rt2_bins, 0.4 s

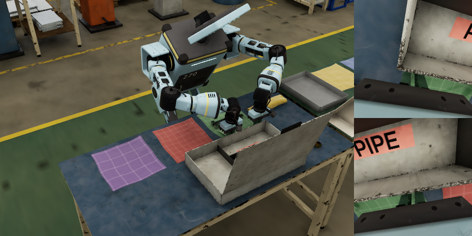R 560 -91 14, 0 1 -100, 0 -100 -1, 9. L 562 92 14, 0 0 -100, -1 -100 0, 10. Base. Camera 1682 -1077 1272, -68 41 -61, 52 86 -1

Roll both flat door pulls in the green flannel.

0 128 130 128 128 128 128 255 128 125 128 128 127 128 255 128 128 128
